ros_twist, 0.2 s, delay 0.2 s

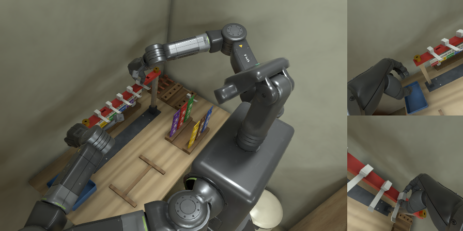R 542 -227 319, -3 -19 -98, 100 -1 -3, 8, tips 15 31 124, 15 62 125, 7 45 63, -10 42 56, -22 42 51. L 459 147 323, 14 -17 -98, -99 -1 -14, 31, tips 15 -23 125, 24 -70 125, 6 -70 125, -10 -40 66, -22 -39 59. Base. Camera -45 472 1127, 32 -59 -74, -80 -59 11

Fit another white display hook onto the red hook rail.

right_twist: {linear: {x: 0.000, y: 0.000, z: 0.000}, angular: {x: 0.00, y: 0.00, z: 0.00}}
right_gripper: {position: 0.000}
right_thumb: {thumb_x: -0.008, thumb_y: -0.072, thumb_z: 0.023}
right_index: {index_x: -0.010, index_y: 0.072, index_z: 0.025}
right_middle: {middle_x: 0.000, middle_y: 0.000, middle_z: 0.000}
right_ring: {ring_x: 0.000, ring_y: 0.000, ring_z: 0.000}
right_little: {little_x: 0.000, little_y: 0.000, little_z: 0.000}
left_twist: {linear: {x: 0.000, y: 0.000, z: 0.000}, angular: {x: 0.00, y: 0.00, z: 0.00}}
left_gripper: {position: 0.031}
left_thumb: {thumb_x: 0.000, thumb_y: 0.000, thumb_z: 0.000}
left_index: {index_x: 0.000, index_y: 0.000, index_z: 0.000}
left_middle: {middle_x: 0.000, middle_y: 0.000, middle_z: 0.000}
left_ring: {ring_x: 0.000, ring_y: 0.000, ring_z: 0.000}
left_little: {little_x: 0.000, little_y: 0.000, little_z: 0.000}
cmd_vel: {linear: {x: 0.000, y: 0.000}, angular: {z: 0.00}}
